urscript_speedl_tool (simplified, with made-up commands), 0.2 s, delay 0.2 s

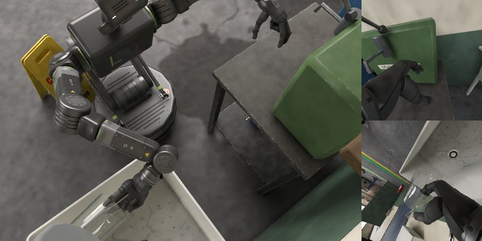R -221 920 74, -76 -20 -62, -13 98 -17, 41, tips 15 14 124, 24 70 125, 7 71 125, -10 43 56, -22 42 51. L 297 901 635, -9 86 -50, -86 19 48, 78, tips 15 0 124, 24 -93 125, 7 -93 125, -10 -40 66, -22 -39 59. Camera 1978, -1 94 35, 100 1 0

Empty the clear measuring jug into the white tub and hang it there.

right: speedl(in_tool([0.000, 0.000, 0.000, 0.00, 0.00, 0.00]), a=5)
right: rq_move(184)
right: set_thumb([0.000, 0.000, 0.000])
right: set_index([0.000, 0.000, 0.000])
right: set_middle([0.000, 0.000, 0.000])
right: set_ring([0.000, 0.000, 0.000])
right: set_little([0.000, 0.000, 0.000])
left: speedl(in_tool([0.000, 0.000, 0.000, 0.00, 0.00, 0.00]), a=5)
left: rq_move(46)
left: set_thumb([0.000, 0.000, 0.000])
left: set_index([0.000, 0.000, 0.000])
left: set_middle([0.000, 0.000, 0.000])
left: set_ring([0.000, 0.000, 0.000])
left: set_little([0.000, 0.000, 0.000])
